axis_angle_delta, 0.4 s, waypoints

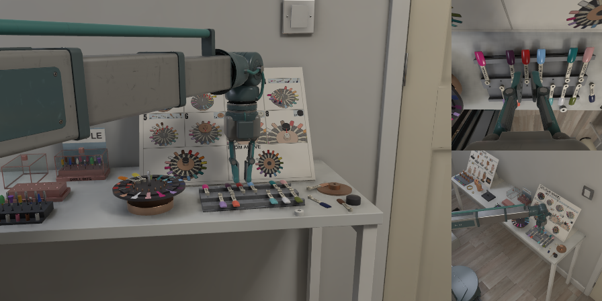R 689 -436 48, 0 1 -100, 4 -100 -1, 13. Base. Camera -156 -327 323, 96 -9 -25, -9 -100 -1

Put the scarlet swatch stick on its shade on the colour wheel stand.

position: 0.1 0.1 -2.1; rotation: -0.98 -0.18 -0.02 0.1
